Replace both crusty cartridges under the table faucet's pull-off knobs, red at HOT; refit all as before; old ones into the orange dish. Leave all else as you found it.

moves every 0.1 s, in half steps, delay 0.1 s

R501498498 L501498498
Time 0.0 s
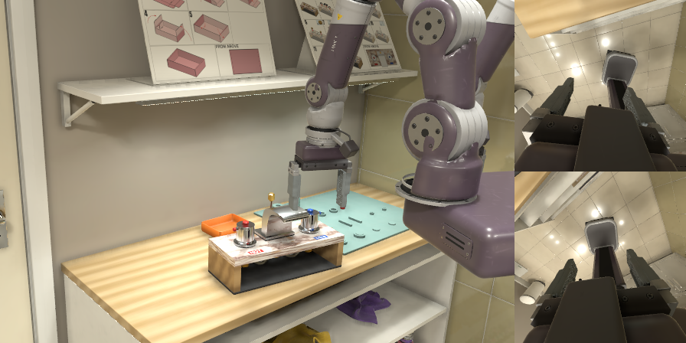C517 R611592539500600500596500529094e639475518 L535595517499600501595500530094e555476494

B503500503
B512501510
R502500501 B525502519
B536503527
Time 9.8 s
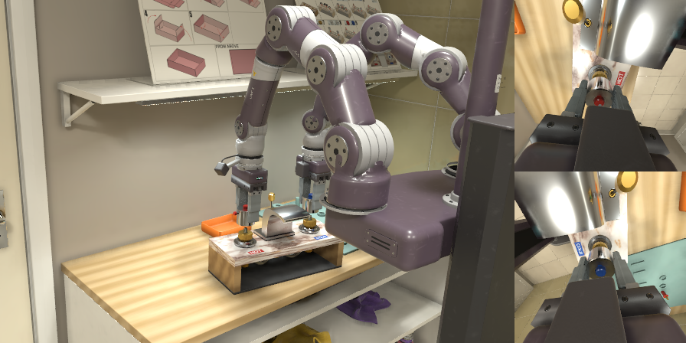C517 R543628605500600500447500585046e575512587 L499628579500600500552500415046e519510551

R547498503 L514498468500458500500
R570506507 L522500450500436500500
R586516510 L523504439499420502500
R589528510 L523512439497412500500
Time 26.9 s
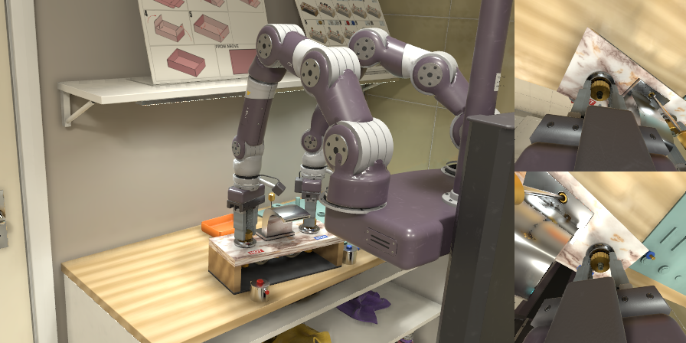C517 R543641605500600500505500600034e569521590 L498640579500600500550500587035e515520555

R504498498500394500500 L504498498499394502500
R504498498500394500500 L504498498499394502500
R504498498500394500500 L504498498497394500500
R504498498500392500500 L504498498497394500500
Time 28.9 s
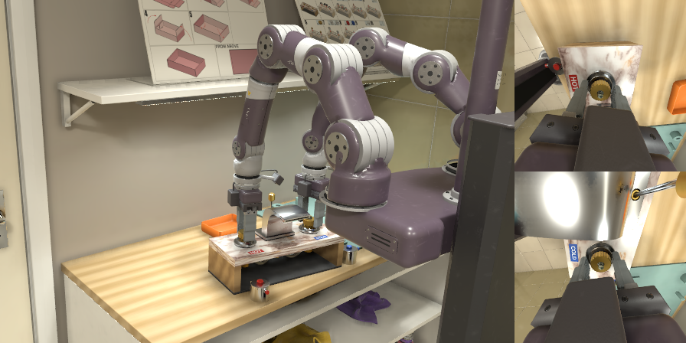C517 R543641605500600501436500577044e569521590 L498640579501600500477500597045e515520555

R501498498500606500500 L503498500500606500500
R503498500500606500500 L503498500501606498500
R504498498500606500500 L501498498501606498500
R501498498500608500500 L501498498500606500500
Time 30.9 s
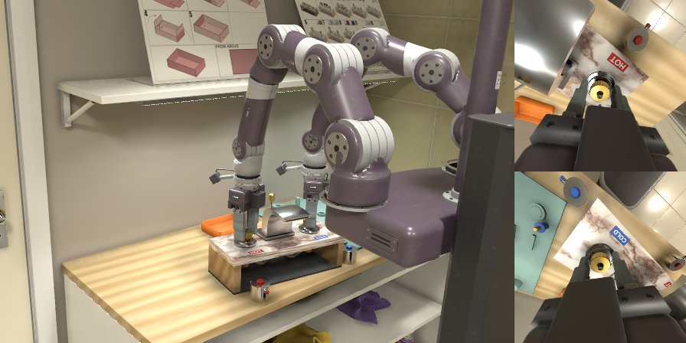C517 R543641605500600499484499401044e570521590 L498640579500600500441500419045e515520555

R501500498501502498500 L503498500500502500500
hold
R501498498502500501500
hold
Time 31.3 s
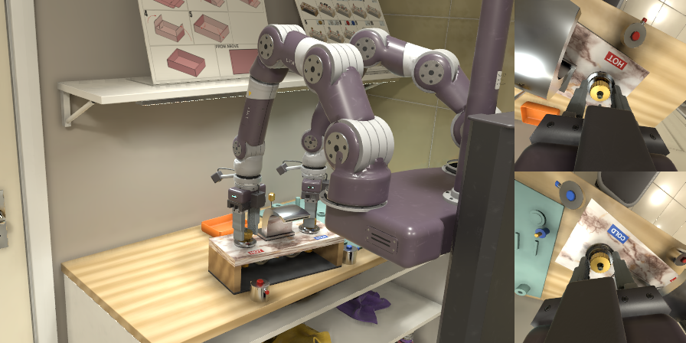C517 R543641605500600500481500402044e569521590 L498640579500600500438500421045e516520555

hold
R503498500500454500460 L501498498500454500460
R503498500500408500460 L501498498500408500460
R501498498500392500465 L501498498499392502490
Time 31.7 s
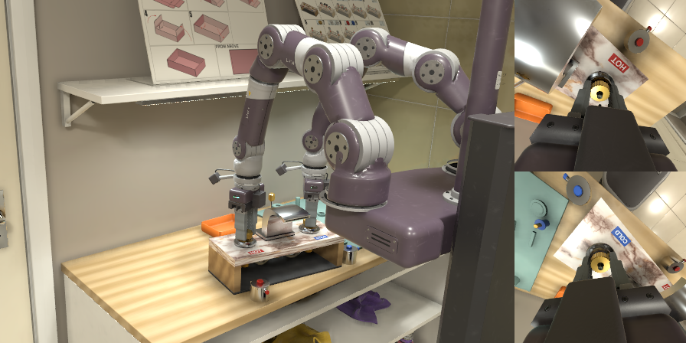C517 R543641605500600500504500400035e570521590 L498640579500600500459500409034e515520555

R503498497500390500500 L501498498499390502490
R503498497500390500500 L501498498499390502490
R503498497500390500500 L501498498499390502500
R503498497500390500500 L501498498499390502500
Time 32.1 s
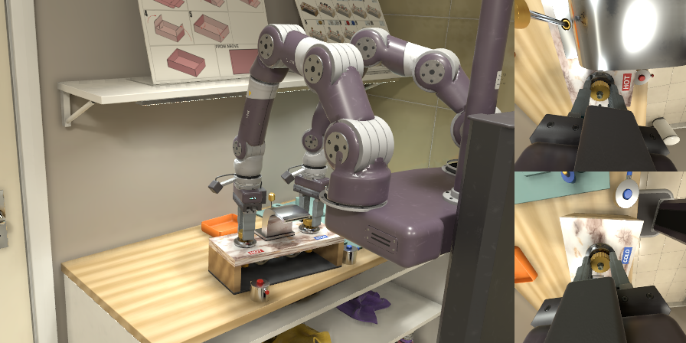C517 R543641605500600500577500436035e570521590 L498640579500600500540501408034e516520555

R503498497500390500500 L501498498500392500500
R503498497500390500500 L503498497500392500500
R503498497500392500500 L503498497497390500500
R503498497500392500500 L503498497497390500500
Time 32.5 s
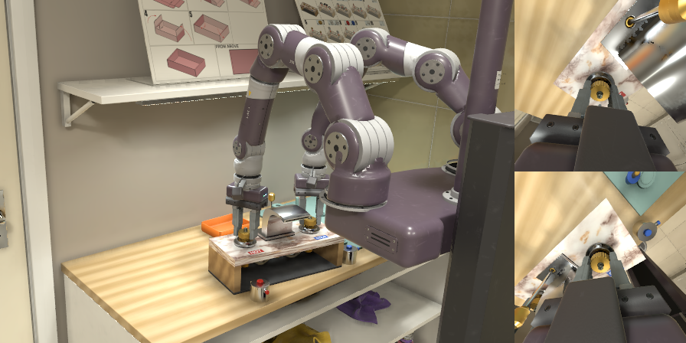C517 R543641605500600500599500514035e570521590 L498640579500600500595501468034e516520555

R505498497500390500500 L503498497499390502500
R505498497500390500500 L503498497500390500500
R505498497500390500500 L503498497499392502500
R505498497500390500500 L504498495499392502500
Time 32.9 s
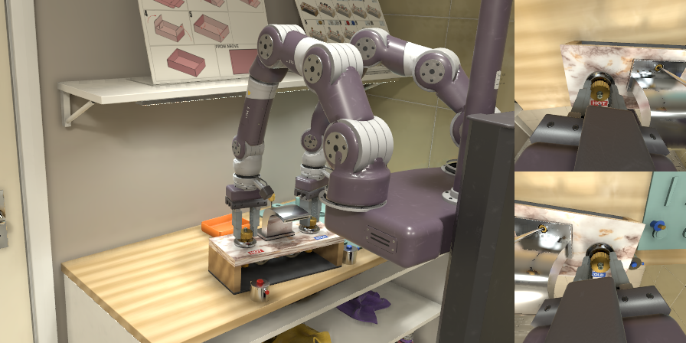C517 R543641605500600500556500583035e570521590 L498640579500600500587500549034e516520555

R504498498500390500500 L504498495499390502500
R504498498500392500500 L505498497497390500500
R504498498500392500500 L505498497497390500500
R504498498500390500500 L505498497497392500500
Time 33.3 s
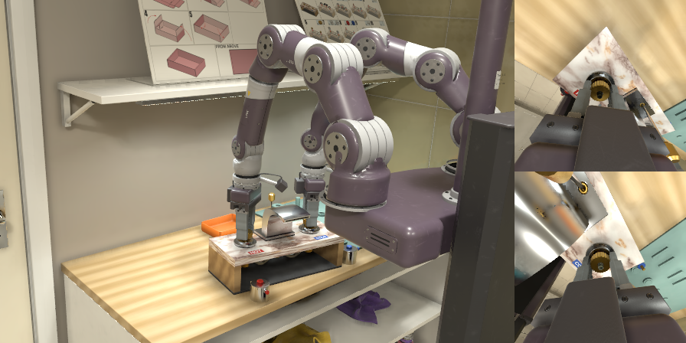C517 R543641605500600500477500597035e570521590 L498640579500600500523499597034e516520554

R504498498500390500500 L504498498497392500500
R504498498500390500500 L504498498497390500500
R504498498500390500500 L504498498497390500500
R504498498500392500500 L504498498497392500500
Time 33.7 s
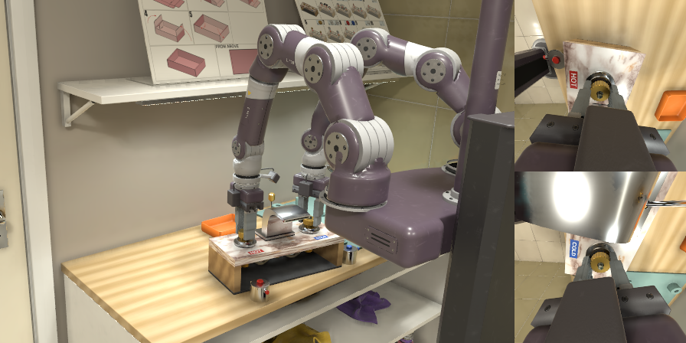C517 R543640605500600500412500548035e570521589 L498640579500600501443499582034e515520554

R503498500500406500510 L506498500498406499510
R503498500500482500509 L506498500498482499500
R503498500500566500500 L503498500498566499500
R503498500500604500500 L502498501500604500500
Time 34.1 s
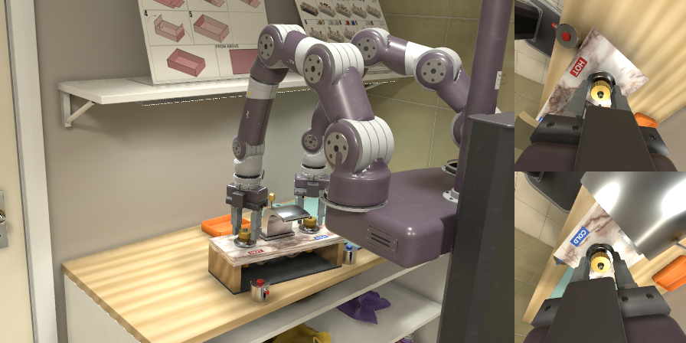C517 R543640605500600500401500515044e570521589 L498640579500600500418500558044e516520554

R503500500500610500500 L503498500501610498500
R503500500500610500500 L503498497501610498500
R501498498502608501500 L501498498500608500500
R501496498502608501500 L501498498500608500500
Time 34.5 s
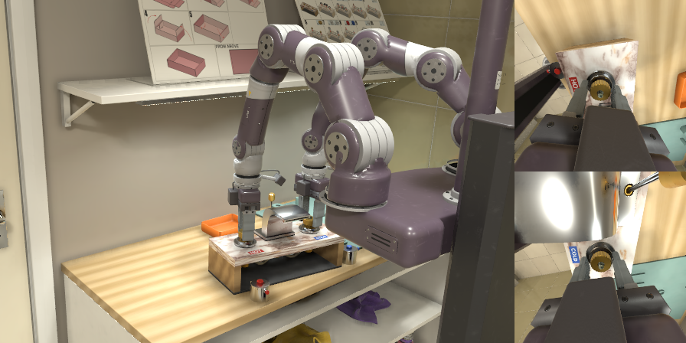C517 R543641605501600500444500583044e570521590 L498640579500600500488500599044e516520554

R501498498500610500500 L501498498501610498500
R503498500500610500500 L501498498501610498500
R501498498500608500500 L503498500500610500500
R501498498500608500500 L503498500500610500500
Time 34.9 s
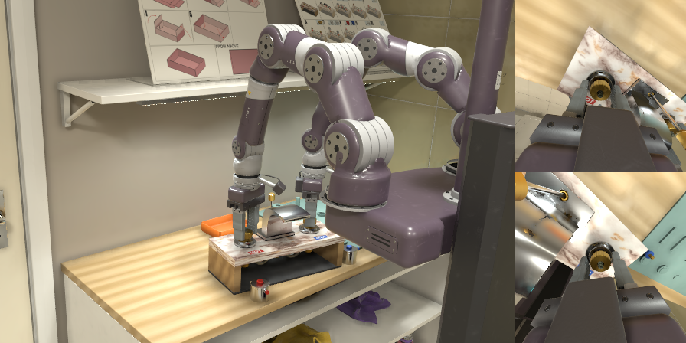C517 R543640605501600500524499597044e570521589 L498640579500600500565500576044e516520554

R503500500500610500500 L503498500500608500500
R503500500499610502500 L501498498500608500500
R501498498499610502500 L501498498501610498500
R501498498500610500500 L501498498501610498500
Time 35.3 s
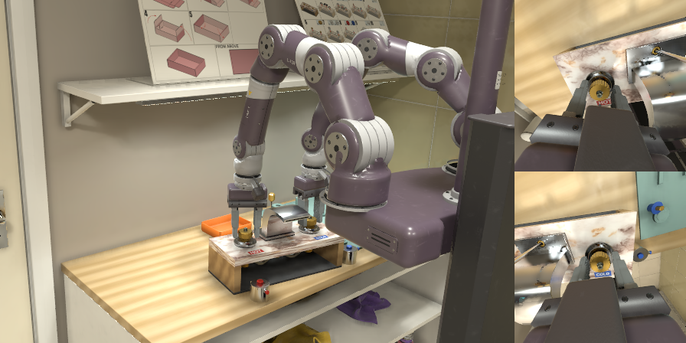C517 R543641605500600499588500547044e570521590 L498640579500600500600500503044e516520555

R501498498500608500500 L501498498500608500500
R504498498500608500500 L503498500502608501500
R503498500500608500500 L503498500503610500500
R501498498500610500500 L503498500500610500500
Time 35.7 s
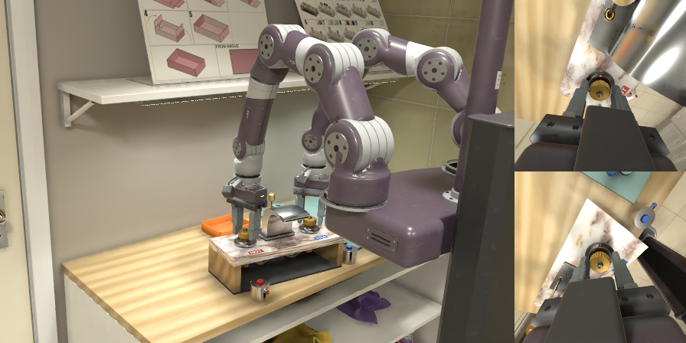C517 R543640605500600499594500467044e571521590 L498640579500600500569500428044e516520554

R501498498500610500500 L501498498500608500500
R503498500500608500500 L501498498501608498500
R503498500500608500500 L501498498501610498500
R501500498500610500500 L503498500500610500500
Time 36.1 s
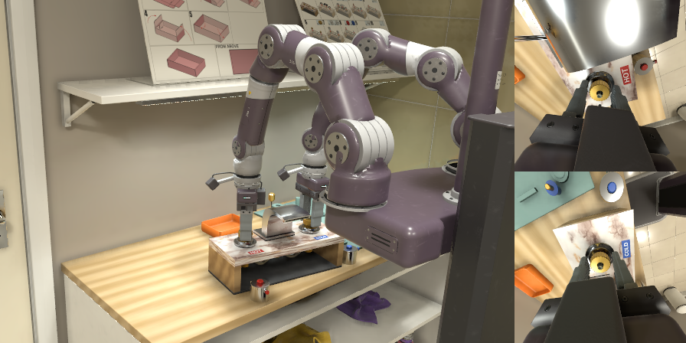C517 R543640605500600499539499408044e571521590 L498640579500600500493500400044e516520554

R501500498500594500460 L503498500502594501460
R503498500501516498460 L503498500502516501460
R503498500502434501461 L501498498500434500461
R503498497502398501500 L501498498500396500500
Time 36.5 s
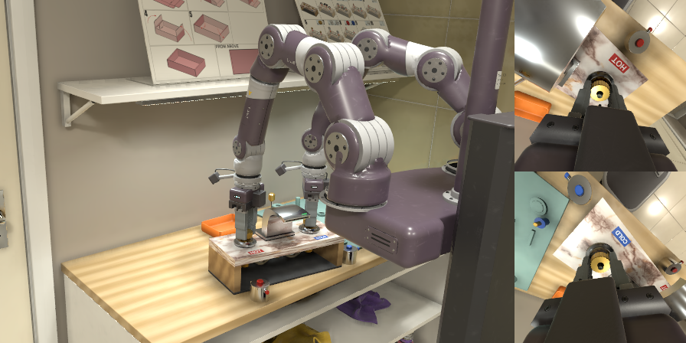C517 R543641605500600499505499400035e571521590 L498640579500600500459500409034e516520554

R503498497500390500500 L501498498499390502500
R503498497500390500500 L501498498499390502500
R503498497502390501500 L501498498499390502500
R504498498500390500500 L501498498499390502500
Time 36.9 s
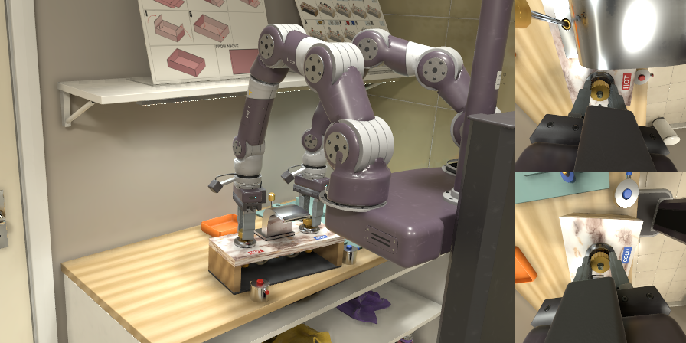C517 R543641605500600499577500436035e571521590 L498640579500600501540501408034e516520554

R504498498500390500500 L503498497499392502500
R504498498500390500500 L503498497497392500500
R504498498500390500500 L503498497497390500500
R504498498500392500500 L503498497497390500500
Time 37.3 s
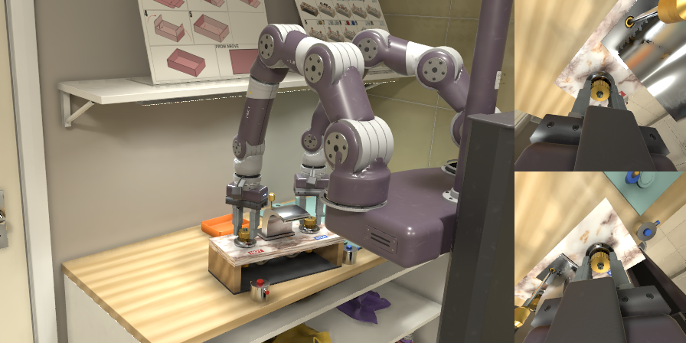C517 R543640605500600499599500514035e571521590 L498640579500600501595500468034e516520554

R504498498500392500500 L503498497497390500500
R504498498500390500500 L503498497497390500500
R504498498500390500500 L503498497497390500500
R504498498500390500500 L503498497497392500500
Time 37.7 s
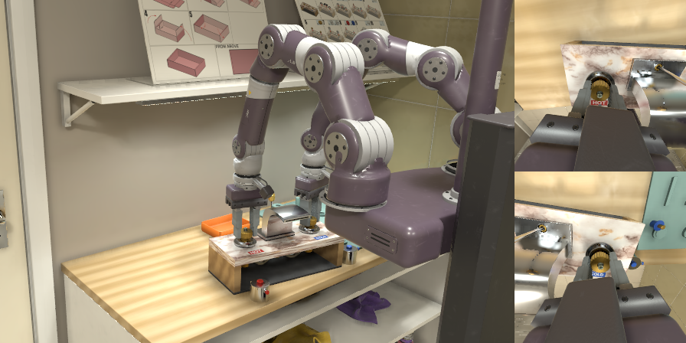C517 R543640605501600500556500583035e571522589 L498640579500600500587500549034e516520554

R504498498500390500500 L503498497499392502500
R504498498500392500500 L504498498499390502500
R504498498500392500500 L504498498497390500500
R504498498500390500500 L504498498500392500500
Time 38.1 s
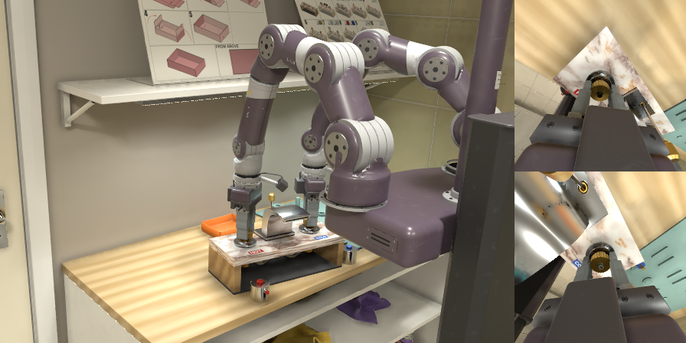C517 R543640605500600500477500597035e571521589 L498639579500600500523500597034e516520554

R504498498500390500500 L504498498500392500500
R503496500500390500500 L504498498500390500500
R503496500500392500500 L504498498499390502500
R503498500500392500500 L504498498499390502500
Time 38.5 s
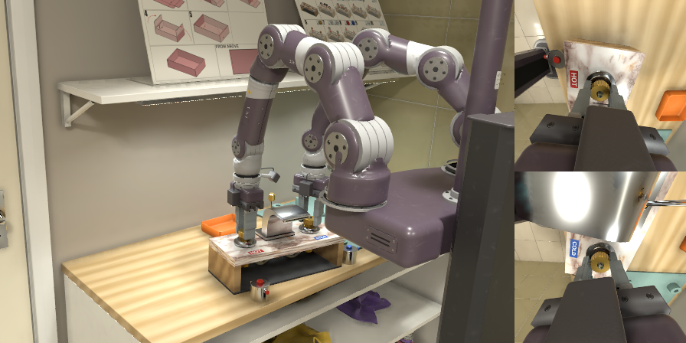C517 R543640605500600500412500548035e571521589 L498639579500600500443500582034e516520554

R503498500500398500500 L503498500500398500500
R503496500500436500500 L503496500500438500500
R503494500 L503494500500478500500
L503494500
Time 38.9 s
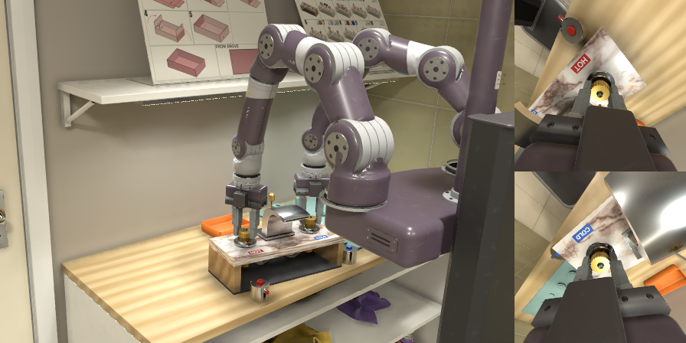C517 R543640605500600500400500491035e571521589 L498639579500600500407500537034e516520554

hold
R501498498
hold
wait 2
R503490500 L503492500
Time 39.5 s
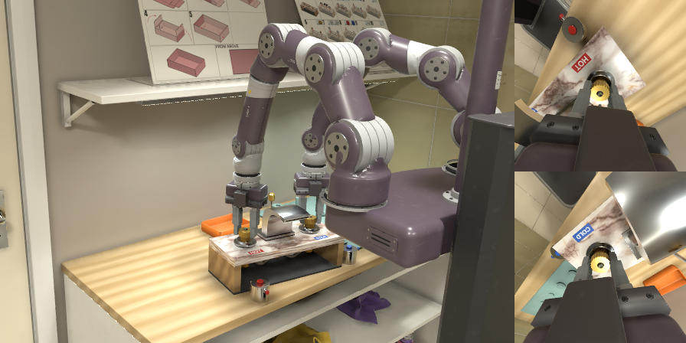C517 R543640605500600500400500491035e571521589 L498639579501600500407500536034e516519554

R504482498 L503484500
R503474497 L501474498500502500500
R503468497500510500500 L501466498500512500500
R507462498500544500500 L501464498500544500500
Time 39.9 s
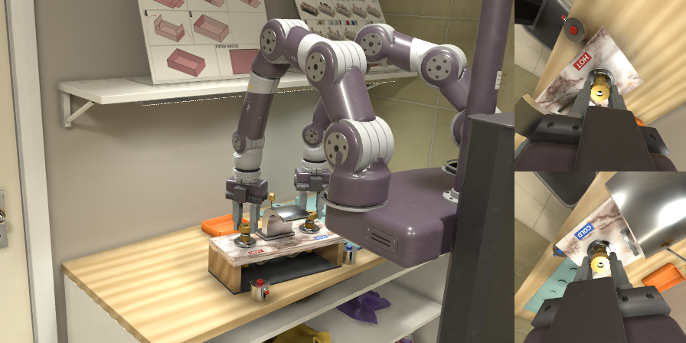C517 R543636605500600500400500492035e572518588 L498635579501600500407500538034e517517553

R513460498500580500500 L503466497500578500500
R528476495500596500500 L501476490500594500500
R541498493500598500500 L499486483500598500500
R547510491500600500500 L497496476500598500500
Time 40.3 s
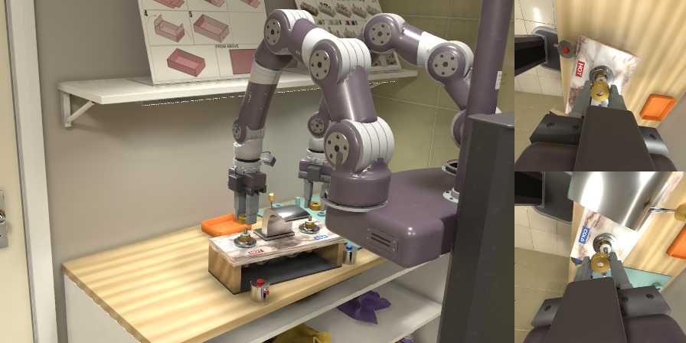C517 R547630604500600501413500550035e577512587 L498629578500600500444500583034e518512550

R546516489500600500500 L495502469500598500500
R539526491500600500500 L493506468500598500500
R529536493498598499500 L493506468498598499500
R520542496500594500500 L493506471500598500500
